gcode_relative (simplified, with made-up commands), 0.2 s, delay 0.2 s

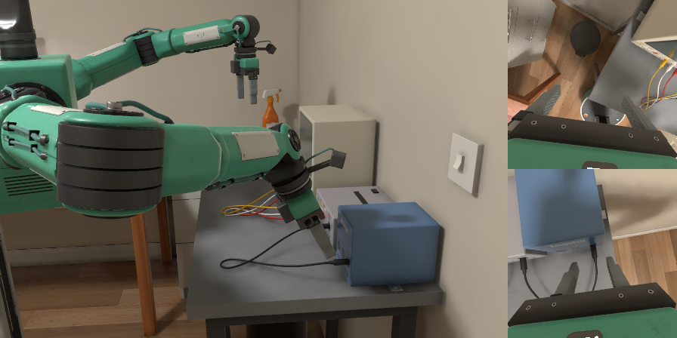R 560 -415 79, 43 -13 -90, -28 -96 0, 50. L 638 253 253, 0 0 -100, 0 -100 0, 110. Base. Camera 190 -1093 470, 31 90 -30, 94 -33 -2

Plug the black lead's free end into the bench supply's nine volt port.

T1 G91 G1 X-13.1 Y8.9 Z10.2 A1.0 B3.7 C0.0 S50.2
